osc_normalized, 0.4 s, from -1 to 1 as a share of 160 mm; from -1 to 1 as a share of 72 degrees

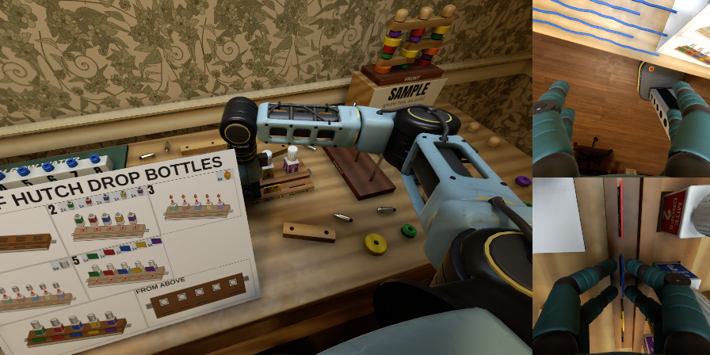R 478 -190 43, 6 -2 -100, 97 -25 7, 8, tips 18 -12 130, 19 12 131, -19 12 131, -19 -12 131. L 329 404 242, 0 0 -100, 0 -100 0, 112, tips 19 66 131, 19 -66 131, -19 -66 131, -19 66 131. Base. Head -30 48. Camera 121 -39 519, 58 -34 -74, -51 -86 0

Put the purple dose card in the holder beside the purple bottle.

[-0.137, -0.096, 0.204, 0.000, 0.000, 0.000, 0.83, 0.000, -0.006, 0.000, 0.000, 0.008, 0.000, 0.000, 0.012, 0.000, 0.000, -0.008, 0.000, 0.000, 0.000, 0.000, 0.000, 0.000, 0.000, -1.00, 0.000, 0.000, 0.000, 0.000, 0.000, 0.000, 0.000, 0.000, 0.000, 0.000, 0.000, 0.000, 0.000, 0.000, 0.000, 0.000, 0.000]
